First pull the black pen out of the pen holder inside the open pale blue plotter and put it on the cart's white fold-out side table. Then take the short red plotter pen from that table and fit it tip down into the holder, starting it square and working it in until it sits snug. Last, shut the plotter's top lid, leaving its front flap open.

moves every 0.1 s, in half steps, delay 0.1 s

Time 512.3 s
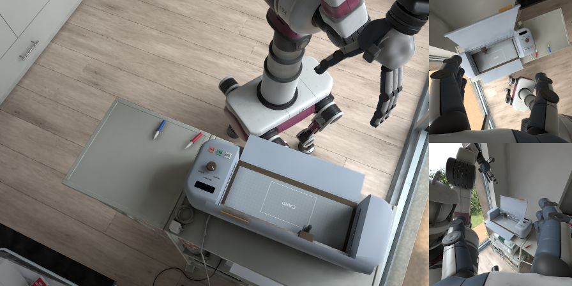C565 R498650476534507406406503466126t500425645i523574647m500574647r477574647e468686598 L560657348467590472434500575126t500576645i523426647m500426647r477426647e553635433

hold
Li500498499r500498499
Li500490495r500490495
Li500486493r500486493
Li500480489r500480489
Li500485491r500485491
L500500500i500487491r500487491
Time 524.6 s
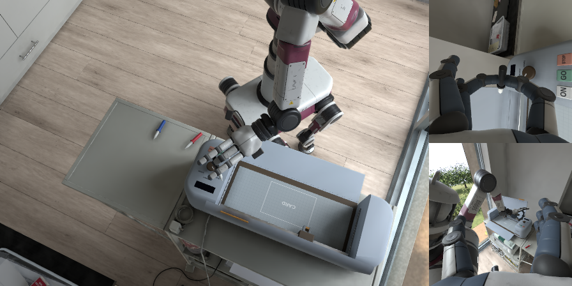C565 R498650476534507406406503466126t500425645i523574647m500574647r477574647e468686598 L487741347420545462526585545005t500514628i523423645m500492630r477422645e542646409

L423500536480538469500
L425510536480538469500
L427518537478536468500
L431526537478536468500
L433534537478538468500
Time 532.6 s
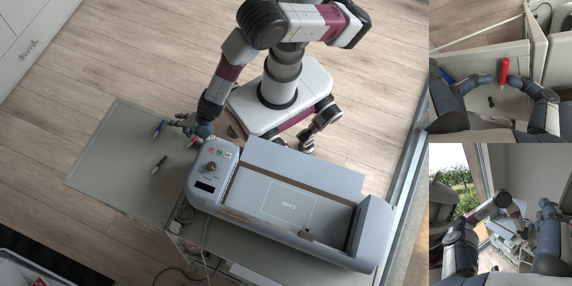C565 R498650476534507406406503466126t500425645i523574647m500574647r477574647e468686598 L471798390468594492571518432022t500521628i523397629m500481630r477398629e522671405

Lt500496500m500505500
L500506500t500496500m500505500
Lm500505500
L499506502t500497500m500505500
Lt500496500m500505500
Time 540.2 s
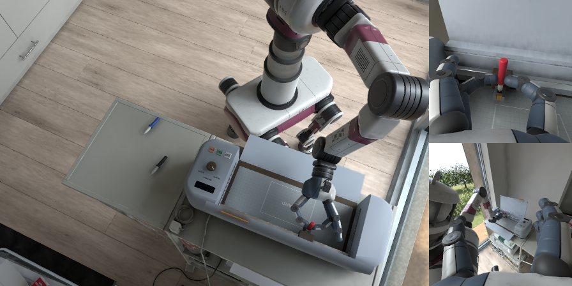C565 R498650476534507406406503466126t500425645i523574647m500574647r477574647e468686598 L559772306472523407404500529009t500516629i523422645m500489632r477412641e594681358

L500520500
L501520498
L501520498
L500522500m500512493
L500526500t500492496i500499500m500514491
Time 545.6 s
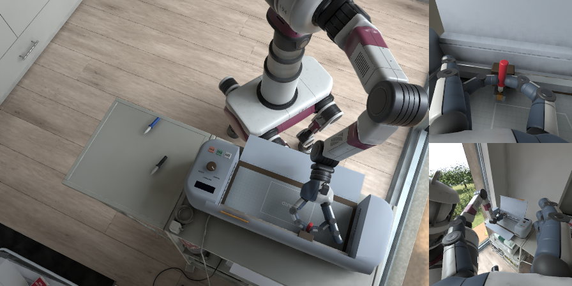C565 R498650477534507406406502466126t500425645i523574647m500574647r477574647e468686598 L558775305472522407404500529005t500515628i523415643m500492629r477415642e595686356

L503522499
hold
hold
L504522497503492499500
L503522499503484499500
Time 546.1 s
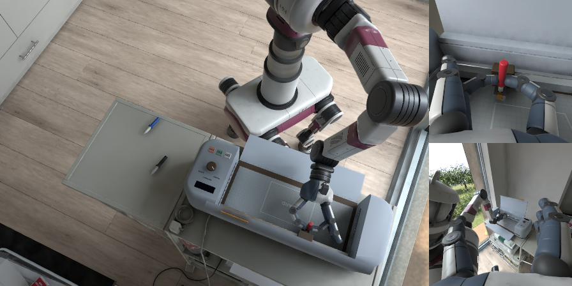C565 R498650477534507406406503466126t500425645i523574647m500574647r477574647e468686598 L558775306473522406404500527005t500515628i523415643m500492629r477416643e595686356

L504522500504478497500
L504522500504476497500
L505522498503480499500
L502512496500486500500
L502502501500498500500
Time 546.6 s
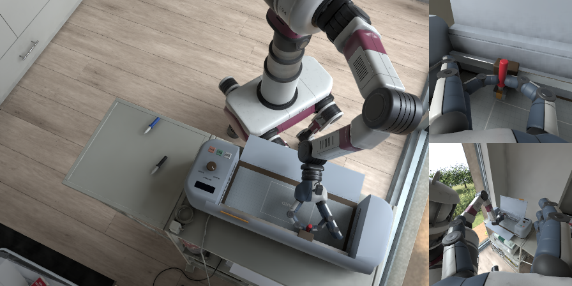C565 R498650475534507406406503466126t500425645i523574647m500574647r477574647e468686598 L559778306490524403401500511005t500515629i523415643m500492629r477416643e594691355

L500500500500510500500
L501502498500520500500
L501502498500522500500
L499502497500520500500
L499502497498516499500
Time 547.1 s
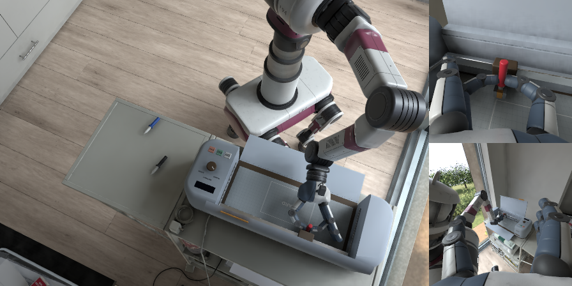C565 R498650476534507406406503466126t500425645i523574647m500574647r477574647e468686598 L559778306476524406403500525005t500515629i523415643m500492629r477416643e596688355

L499502497500510500500
hold
hold
hold
L500508500
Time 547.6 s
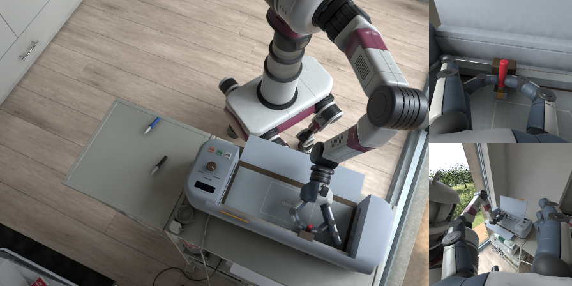C565 R498650476534507406406503466126t500425645i523574647m500574647r477574647e468686598 L559778305472524407404500529005t500515629i523415643m500492629r477416643e596688356

L501514498
L501516498
L501516498
L500516500
L500516500
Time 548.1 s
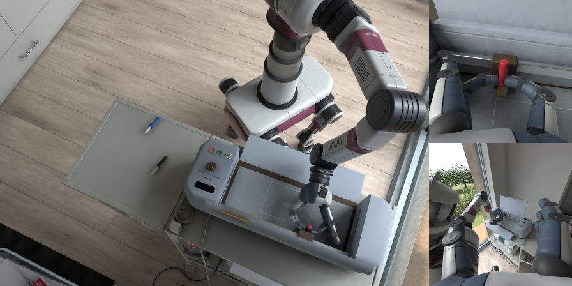C565 R498650476534507406406503466126t500425645i523574647m500574647r477574647e468686598 L559781305472523407404500529005t500515629i523415643m500492629r477416643e596691355

L501516498501500498500
hold
hold
L503510499
L503506499
L501502498
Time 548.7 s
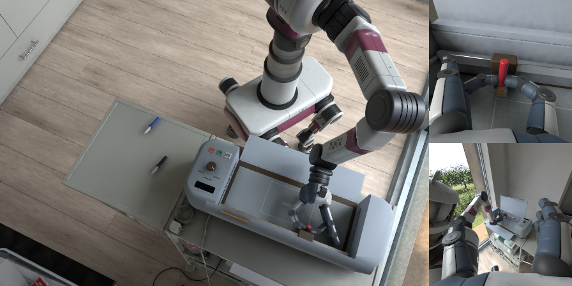C565 R498650476534507406406503466126t500425645i523574647m500574647r477574647e468686598 L558781305472523407404500529005t500515629i523415643m500492629r477416643e596691355

L501498498
L501496498
hold
L500500500
hold
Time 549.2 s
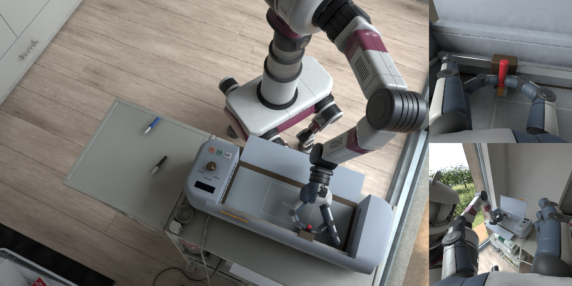C565 R498650476534507406406503466126t500425645i523574647m500574647r477574647e468686598 L559780305472524407404500529005t500515629i523415643m500492629r477416643e596690355

hold
Lt500493497i500498499m500510495r500497498
Lt500500499i500499500m500501500r500499500
Lt500502500m500499500
Lt500503500m500498500
Lt500503500i500501500m500497500
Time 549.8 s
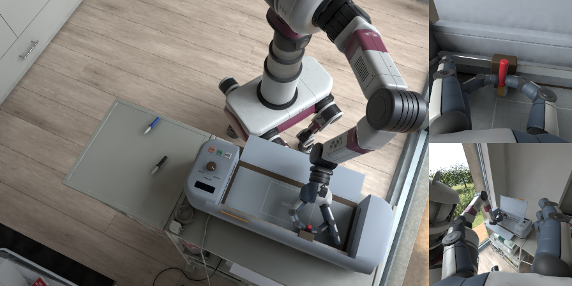C565 R498650476534507406406503466126t500425645i523574647m500574647r477574647e468686598 L559780306472524407404500529009t500517629i523415643m500490630r477416643e596690355

Lt500508501i500495497m500491500r500495497
Lt500511501i500489492m500484501r500489493
Li500488492r500491494
Lt500505500i500494496m500493500r500489492
Lt500500499i500490492m500499500
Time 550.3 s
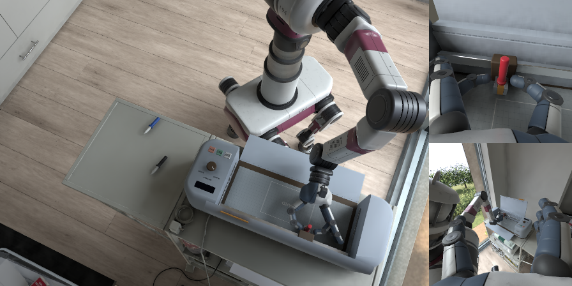C565 R498650476534507406406503466126t500425645i523574647m500574647r477574647e468686598 L559780305472524407404500529034t500527630i523406636m500475630r477406637e596690355

Lr500496496
Lr500496497
L502492505i500497497r500493494
L506480514
L507464522r500496496
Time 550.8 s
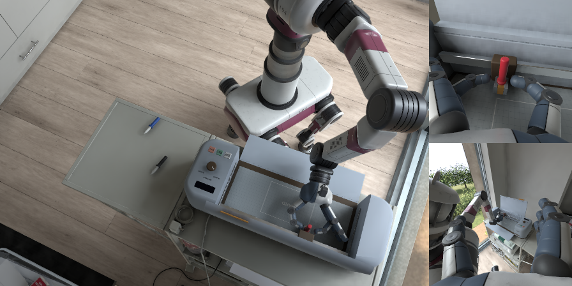C565 R498650476534507406406503466126t500425645i523574647m500574647r477574647e468686598 L559779307472524407404500529032t500526629i523399631m500476630r477399631e596688356

L504450527i500497497r500499499
L492430525502498501500
L477408518504494505500r500499499
L469400511511486510500e487394556
L467404508520474517500e490392567
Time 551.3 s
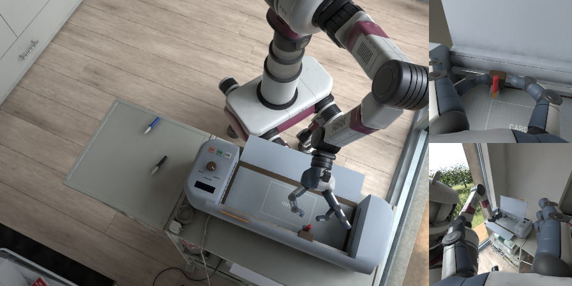C565 R498650476534507406406503466126t500425645i523574647m500574647r477574647e468686598 L556759312475526407403496525032t500526629i523400631m500476630r477398629e594668365

L463412506529466522500e485398578
L460418504532462526500e484408579
L455424499534462526500
L450430497534462526500
L445432494535462525500
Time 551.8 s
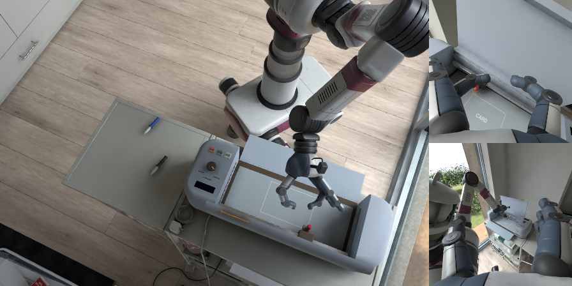C565 R498650476534507406406503466126t500425645i523574647m500574647r477574647e468686598 L546739312496549413405472489032t500526629i523400631m500476630r477397629e590646384

L441434492535462525500
L439434491534462526500e473480531
L441436492533462528500e490498502
L442438490533464528500
L442440490534464526500
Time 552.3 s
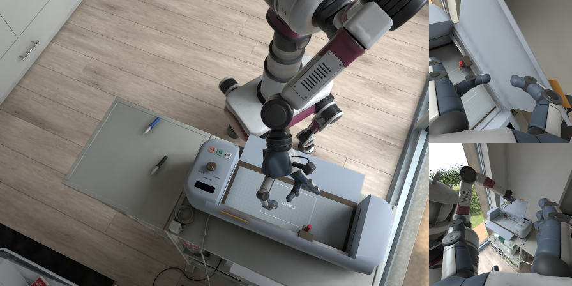C565 R498650476534507406406503466126t500425645i523574647m500574647r477574647e468686598 L530721310508573432423461449032t500526629i523400631m500476630r477397629e583642390

L441440492535464525500
L440440489534464526500
L438448481532464526500
L433462468530464525500
L431482460524472519500
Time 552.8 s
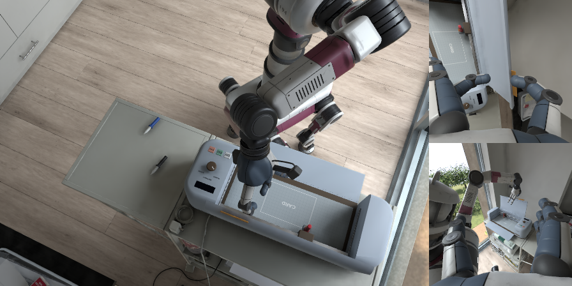C565 R498650476534507406406503466126t500425645i523574647m500574647r477574647e468686598 L514708307508591460454467417032t500526629i523400631m500476630r477397629e571651380

L432506453514482512500
L450530465505492507500
L476548485
L497556501
L505560507
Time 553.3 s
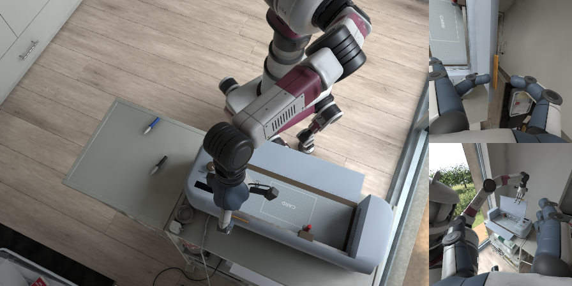C565 R498650476534507406406503466126t500425645i523574647m500574647r477574647e468686598 L504716301505594467463471412032t500526629i523400631m500476630r477397629e559663374

L505556507
L503548506
L503532506
hold
hold
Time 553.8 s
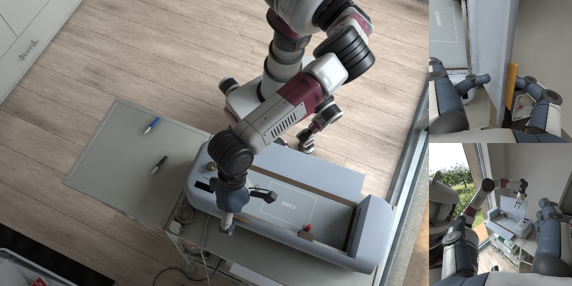C565 R498650476534507406406503466126t500425645i523574647m500574647r477574647e468686598 L505726303505594466463470412032t500526629i523400631m500476630r477397629e562662373

hold
hold
L499500497t500495500i500498498m500505500
hold
L503498508496500500500e501484512
L508494520491498500500t500497500m500503500
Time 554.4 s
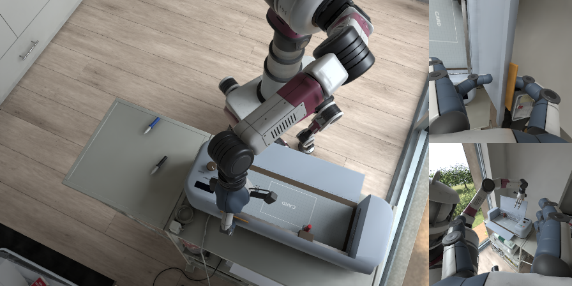C565 R498650475534507406406503466126t500425645i523574647m500574647r477574647e468686598 L505726303505594466463470412024t500522629i523401632m500480630r477397629e562662374

L515490537487498500500t500501500i500497497
L521490551482498500500t500499498i500498498m500504498r500502501
L529496569478496500500t500495497i500501500m500510495r500506505
L534502583473494500500t500490494i500503503m500516491r500506505
L536510591470494500500t500492496i500505504m500511494r500506505
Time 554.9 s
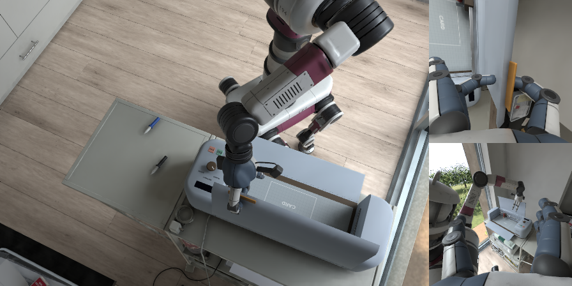C565 R498650476534507406406503466126t500425645i523574647m500574647r477574647e468686598 L511725317506586449466454418011t500519627i523404635m500490626r477402633e569646388

L537522589470494500500t500500502i500496497m500492505r500496497
L535532585470492500500t500502503m500490506r500494495
L534544583473492500500t500502503i500495496m500489506e430472617
L532554577472492501500t500501501i500495495m500496502e409494619
L531564570472490501500e390518616
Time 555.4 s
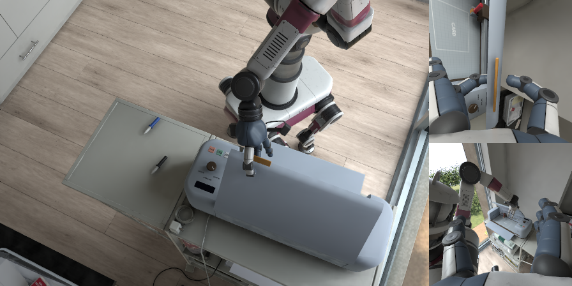C565 R498650476534507406406503466126t500425645i523574647m500574647r477574647e468686598 L520733339508569428470433432022t500519629i523400632m500480632r477398629e556636417

L529572562472488501500i500497497e392540586
L523576555474488502500i500498498m500502499e414548532
L516574542475492505500m500503499e439546479
L511564531479492505500m500503498e451544455
L508552520485494503500m500504498e462542451
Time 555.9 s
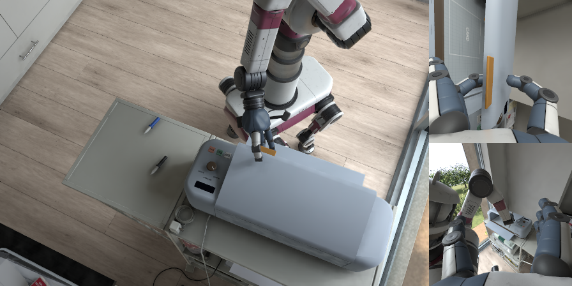C565 R498650476534507406406503466126t500425645i523574647m500574647r477574647e468686598 L525751351513551415477418447022t500519629i523402633m500480632r477397629e535647424

L506542514487494502500i500497498e469540455
L503532511490496502500m500504498e475534465
L501524507492496503500i500496496m500504498e483526473
L502518505e489520478
L503514504497498501500m500504498e494516481
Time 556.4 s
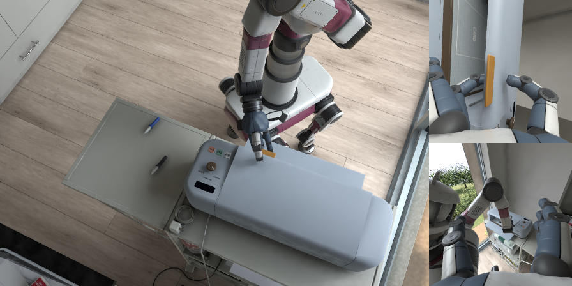C565 R498650476534507406406503466126t500425645i523574647m500574647r477574647e468686598 L526759353516544411481413454020t500519629i523399630m500482631r477397629e529656415

L502508501e496512487
L499506502497500501500m500503498e494510495
L499504502
L501506503498500499500
L502504501
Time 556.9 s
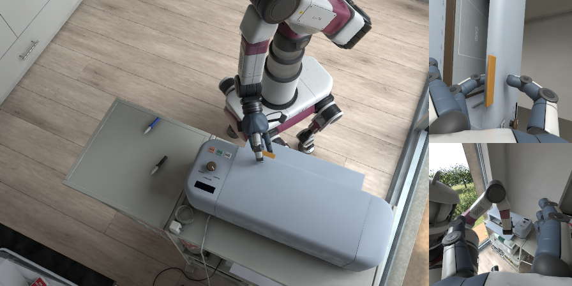C565 R498650476534507406406503466126t500425645i523574647m500574647r477574647e468686598 L527761354516542411481412456018t500519629i523398629m500483631r477397629e527658413

L499504502
L499504502499498502500
L501506503497498501500
L501506503
L499506502
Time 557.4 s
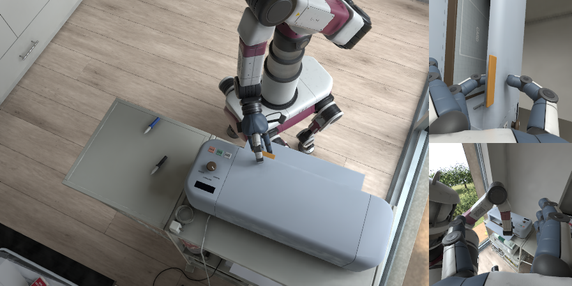C565 R498650476534507406406503466126t500425645i523574647m500574647r477574647e468686598 L527763354517540410482412457017t500519629i523398629m500484630r477397629e525660413

L500504500m500500499
Lm500499501
Lm500498501
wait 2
L500502500t500508500m500492501
Lt500509500
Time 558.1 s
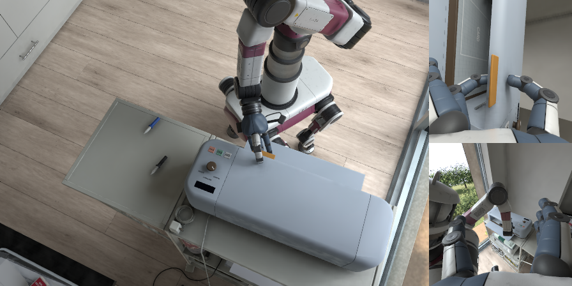C565 R498650476534507406406503466126t500425645i523574647m500574647r477574647e468686598 L527763354517540410482412457021t500521629i523398629m500482630r477397629e525661413

L500502500
Lt500503500m500497500
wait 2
Lt500499500
hold
L503500506
L509500518e502498501
